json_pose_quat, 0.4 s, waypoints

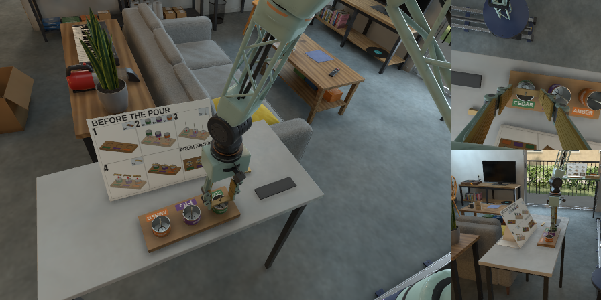R 611 318 85, 0 0 -100, -2 100 0, 76. Base. Camera 172 569 872, 59 -33 -73, -41 -91 8
{"arm": {"position": [0.611, 0.318, 0.085], "rotation": [0.001, -0.012, 1.000, 0.000], "gripper": 0.076}, "base": [0.000, 0.000, 0.000]}

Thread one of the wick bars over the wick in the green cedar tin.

{"arm": {"gripper": 0.088}}
